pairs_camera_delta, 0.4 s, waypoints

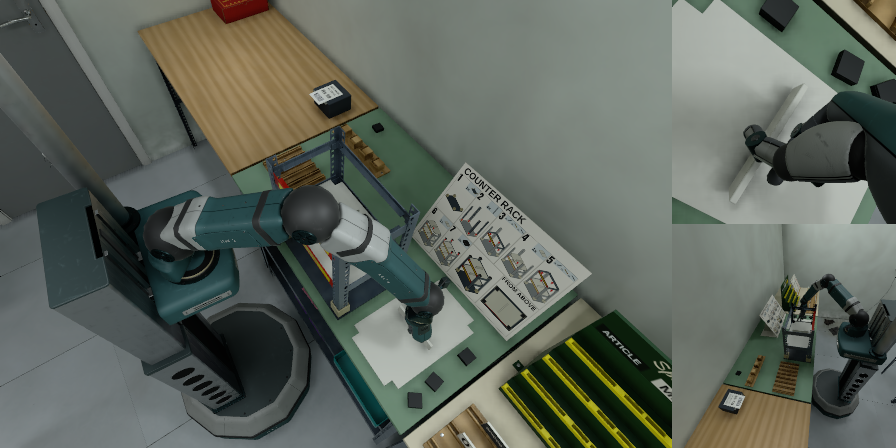R 197 259 1053, -26 -2 97, 34 93 11, 0, tips 55 57 111, 20 37 110, 5 40 64. Base. Camera 1908, 0 -54 -84

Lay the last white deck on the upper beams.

position x=+1 y=+18 z=+28 rotation rx=+0.0 ry=+0.0 rz=+0.0 thumb thumb_x=+0 thumb_y=+0 thumb_z=+0 index index_x=+0 index_y=+0 index_z=+0 middle middle_x=+0 middle_y=+0 middle_z=+0 | base forward=+0 left=+0 turn_left=+0.0
